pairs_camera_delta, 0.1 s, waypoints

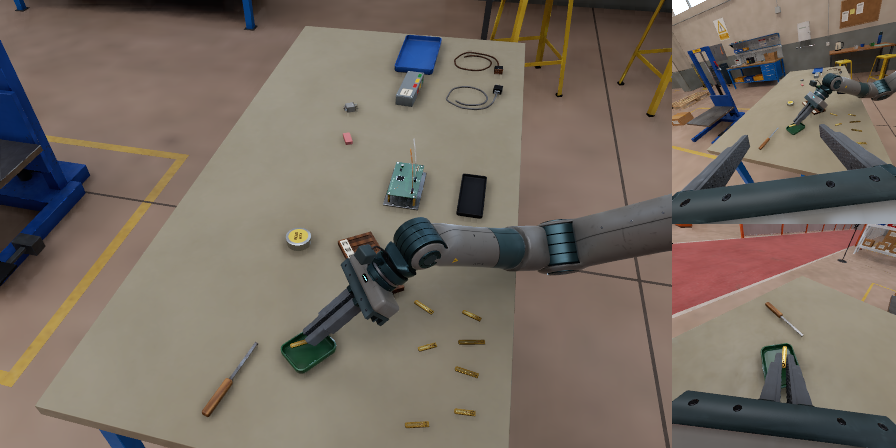R -42 201 1004, -71 65 28, -31 -64 70, 8. L -55 271 605, -12 -36 93, 99 -8 9, 128. Camera 872, -4 -73 -68

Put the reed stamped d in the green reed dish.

R: position x=+0 y=+13 z=+12 rotation rx=-0.1 ry=-0.1 rz=-0.1 grip=-2 | L: position x=+0 y=+0 z=+0 rotation rx=+0.0 ry=+0.0 rz=+0.0
